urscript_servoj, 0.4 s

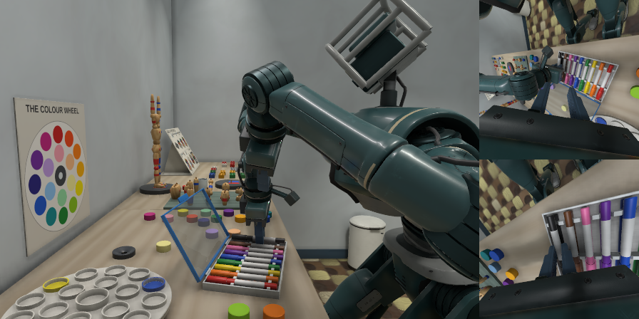R joints 106 -1 -112 97 109 -84 -76, 344 14 30, -8 -29 -95, 21 93 -30, 11. L joints 70 68 -44 118 -54 87 -142, 350 187 220, -7 -66 -75, 28 71 -65, 34. Torso joints 268. Base. Camera 414 786 331, -2 -99 -13, -100 2 1
servoj([1.8494, -0.0213, -1.9486, 1.6879, 1.9099, -1.4666, -1.3331]) # right
rq_move(230) # right
servoj([1.2293, 1.1804, -0.7636, 2.0638, -0.9462, 1.5253, -2.4762]) # left
rq_move(176) # left
set_torso([0.268])
set_base([0.000, 0.000, 0.0000])

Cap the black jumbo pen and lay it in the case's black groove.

servoj([1.8461, -0.0298, -1.9673, 1.6842, 1.9087, -1.4469, -1.3345]) # right
rq_move(195) # right
servoj([1.2269, 1.1817, -0.7642, 2.0645, -0.9470, 1.5235, -2.4784]) # left
